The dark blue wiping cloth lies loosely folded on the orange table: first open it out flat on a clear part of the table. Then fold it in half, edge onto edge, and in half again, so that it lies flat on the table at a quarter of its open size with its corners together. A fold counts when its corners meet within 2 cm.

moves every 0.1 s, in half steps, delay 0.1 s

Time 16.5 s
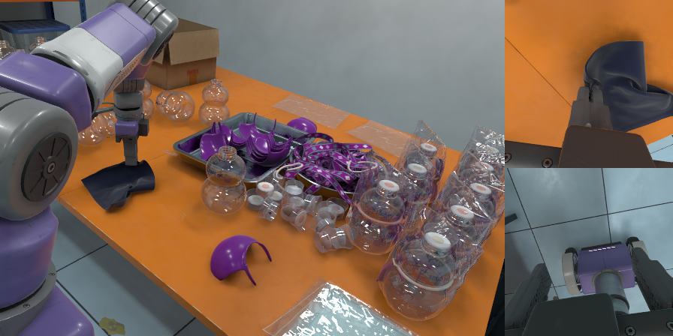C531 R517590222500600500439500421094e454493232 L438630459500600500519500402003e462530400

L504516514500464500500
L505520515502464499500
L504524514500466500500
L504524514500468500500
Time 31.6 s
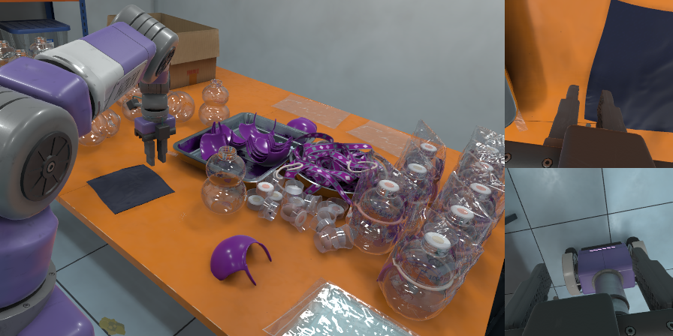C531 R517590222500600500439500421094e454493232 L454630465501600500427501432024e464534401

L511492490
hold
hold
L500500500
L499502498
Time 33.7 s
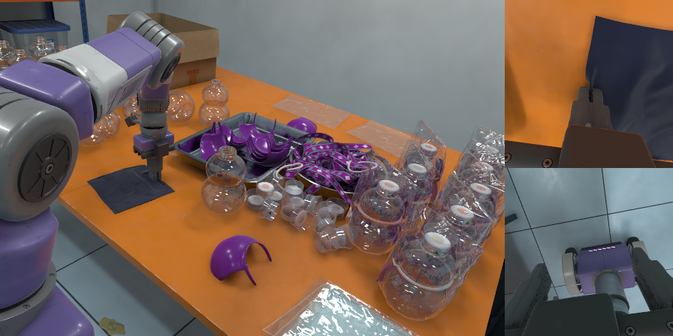C531 R517590222500600500439500421094e454493232 L452640461500600500428500430003e464539401

L496486497499500503500
L493468494495500504500
L488450488490500511500
L481444482483500517500
L476452476479500521500
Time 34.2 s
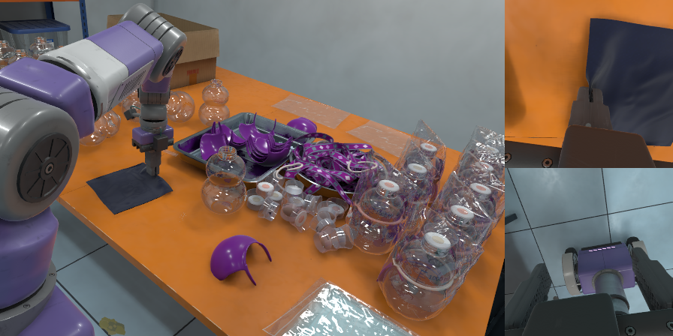C531 R517590222500600500439500421094e454493232 L449631459493599493429490431003e467534400

L470464470476500524500
L468476469476500524500
L469484471478500524500
L476490476482500519500
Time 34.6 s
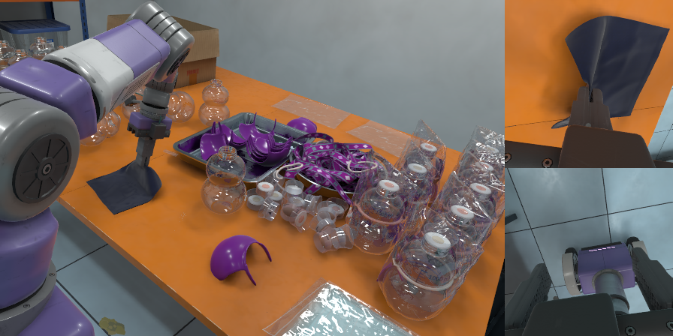C531 R517590222500600500439500421094e454493232 L442625452475594477433466434003e469536400

L483496483488500512500
L491498491494500505500
L496500497496500502500
L500500500
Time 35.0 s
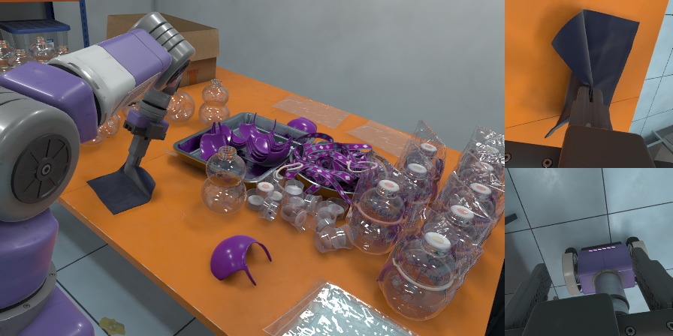C531 R517590222500600500439500421094e454493232 L440624450470591471435458437002e469539400

hold
hold
hold
hold
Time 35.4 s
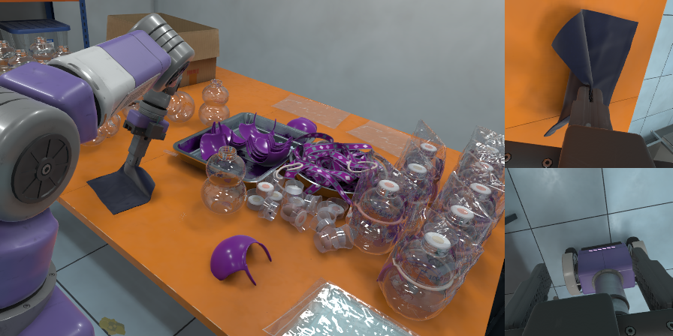C531 R517590222500600500439500421094e454493232 L440624450470591471435458437002e469539400

hold
hold
hold
hold
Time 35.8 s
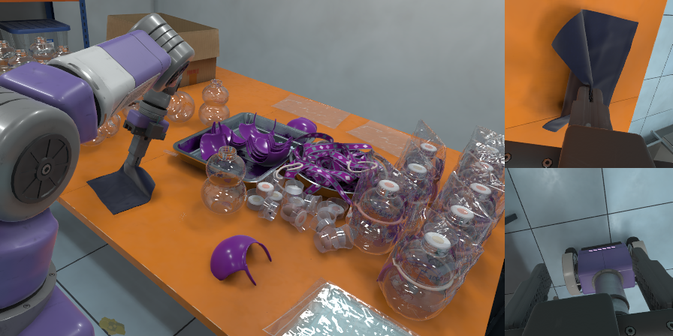C531 R517590222500600500439500421094e454493232 L440624450470591471435458437002e469539400

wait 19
L491508491501500497500
L482516480504500494500
L471524467505500491500
L463530460507502488500
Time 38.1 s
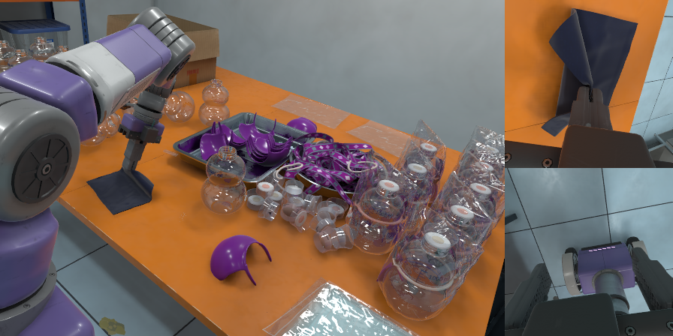C531 R517590222500600500439500421094e454493232 L437627446474593473433462436002e469535400

L462536461514502482500
L466536465519500480500
L473530471520500482500
L480522476517502485500e473472499
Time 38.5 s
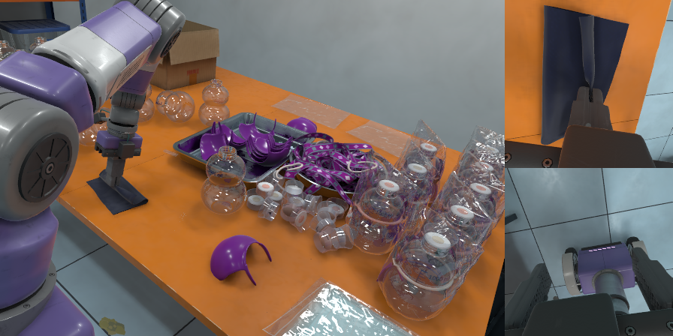C531 R517590222500600500439500421094e454493232 L429635438487598485429480433002e463526399

L483518482513502490500
L484516485509500491522
L490508489
hold
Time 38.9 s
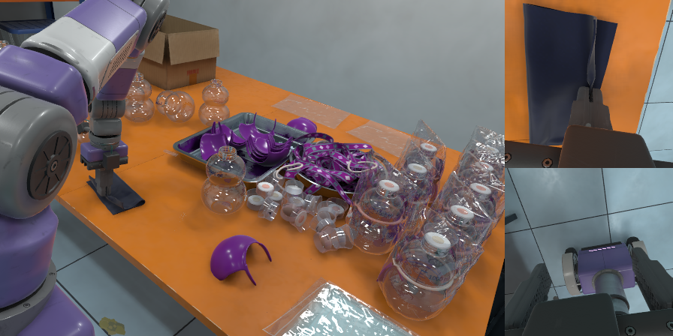C531 R517590222500600500439500421094e454493232 L426638434493599492427490432007e458523399

L500500500502500499500
hold
hold
hold
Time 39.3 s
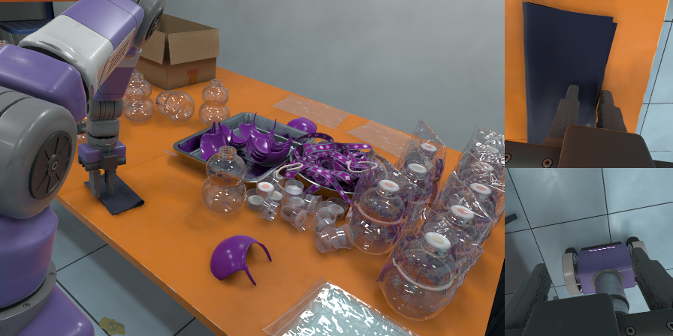C531 R517590222500600500439500421094e454493232 L426638434493600493427490432024e458522399

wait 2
L496484497
L493468494500498500500
L492466502500484500500
L490472511502468499500
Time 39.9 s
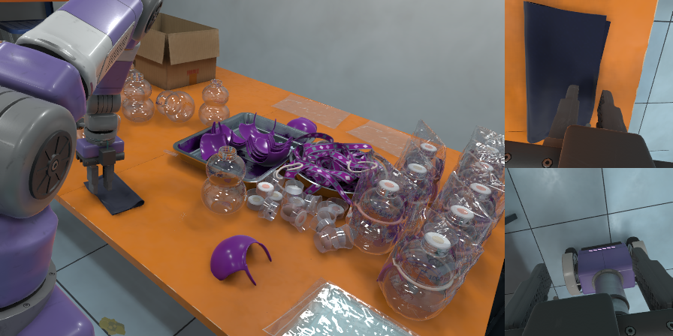C531 R517590222500600500439500421094e454493232 L425633434494600493431490428024e458519398

L490484522503452501500
L489492529504442500500
L492496530504436500500
L490496531504436500500
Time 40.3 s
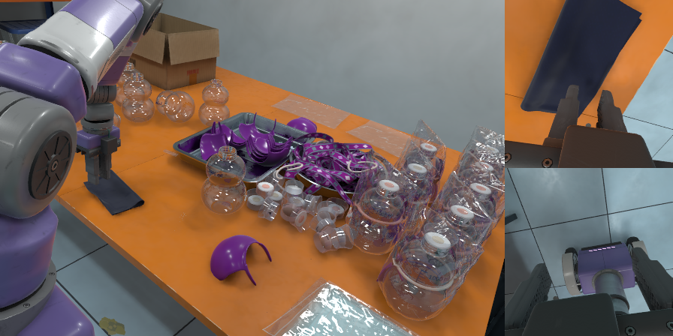C531 R517590222500600500439500421094e454493232 L423630440497600494466493406024e457521399

L490498531504436500500e508532507
L488498532504436500500e508534507
L491496533504436500500e501528506
L489496534504436500500
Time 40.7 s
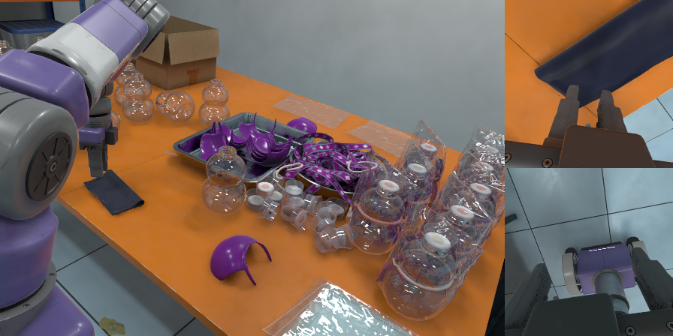C531 R517590222500600500439500421094e454493232 L420629448499600496520496402024e458528400

L488496532504436500500
L488496532504438500500
L490498527504446500500
L492498521504456500500
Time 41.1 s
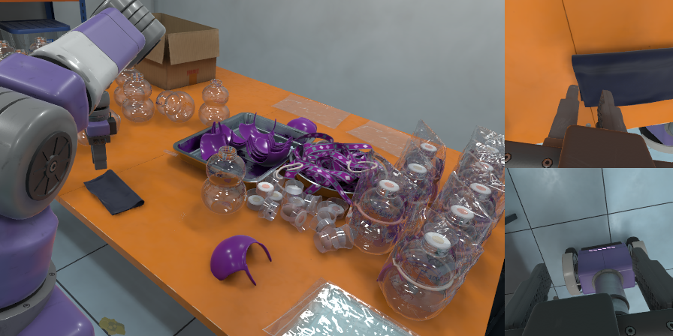C531 R517590222500600500439500421094e454493232 L418629453500600499557499418024e456532401

L496498515503470501500
L497500508502484499500
hold
hold
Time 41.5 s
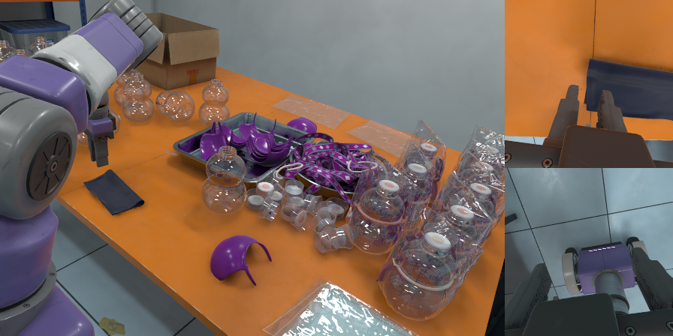C531 R517590222500600500439500421094e454493232 L417629456501600501568500427024e455534402

hold
L506498489500508500500
L513498476500518500500
L522498461501528502500
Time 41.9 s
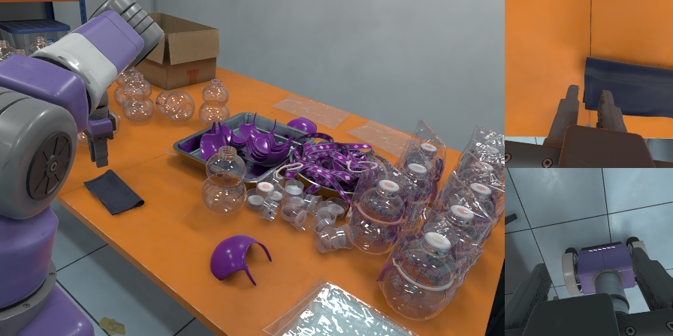C531 R517590222500600500439500421094e454493232 L419628453501600501563500423024e456531401

L524498453501532502500
L521498459498528501500
L516500473498520501500
L507500488
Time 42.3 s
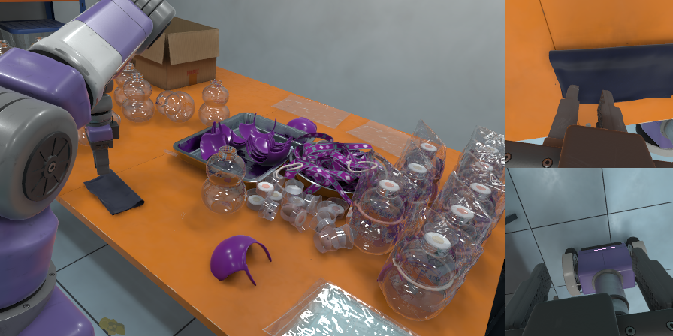C531 R517590222500600500439500421094e454493232 L423628445500600501546500411024e461523399

hold
hold
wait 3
L498500501
hold
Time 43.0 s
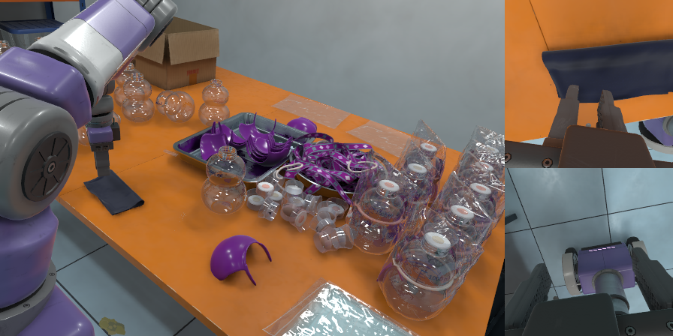C531 R517590222500600500439500421094e454493232 L423628444500600500546500411024e461523399

L498500501
hold
hold
L496504506498496496500
L493508514496488495500
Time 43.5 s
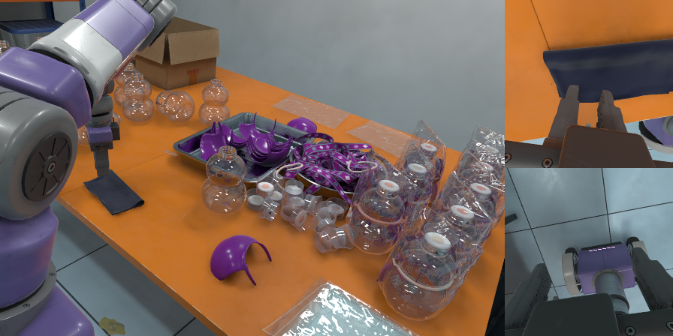C531 R517590222500600500439500421094e454493232 L423628445501600500547500412024e460524399

L490512522493480494500
L489514527490476493500
L488518530489472492500
L487520528489472492500
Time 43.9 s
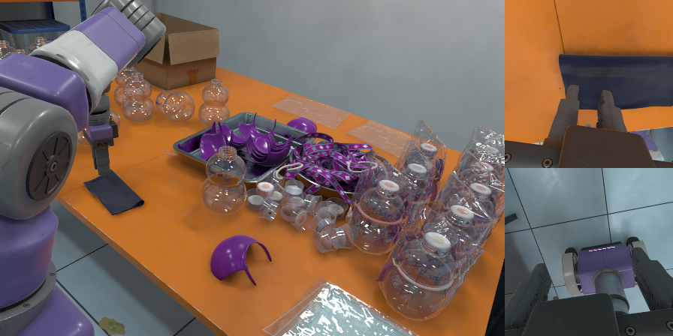C531 R517590222500600500439500421094e454493232 L421632451506600494562491422024e454534402

L490524525493480494500
L492528521496490497500
L495526513
L496522506
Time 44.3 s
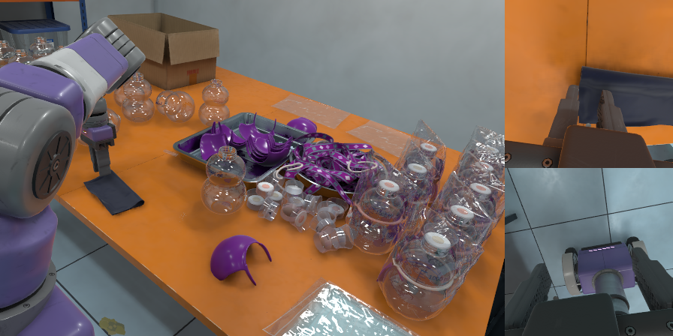C531 R517590222500600500439500421094e454493232 L419638455510599490569486429024e446545403

L499518503500500500500
L503516501500500500476
L505510496
L507502492
